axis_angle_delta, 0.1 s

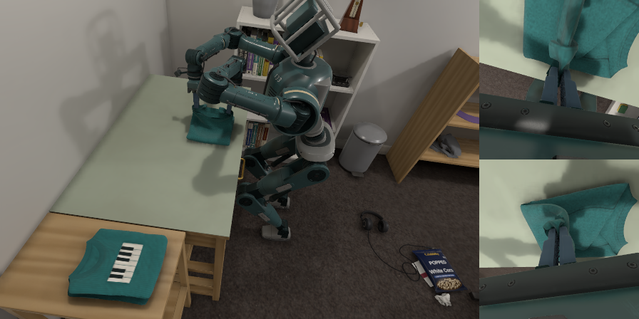R 457 30 130, -7 19 -98, 0 -98 -19, 4. L 308 30 128, 7 18 -98, 1 -98 -18, 7. Base. Camera 202 1039 826, 2 -71 -71, -99 -12 9

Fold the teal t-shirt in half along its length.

right position: 0.1 -1.7 -2.0; rotation: 0.99 -0.11 -0.05 0.9; gripper: 0.2
left position: 0.0 -1.7 -1.9; rotation: 0.99 -0.09 -0.10 0.8; gripper: 0.4
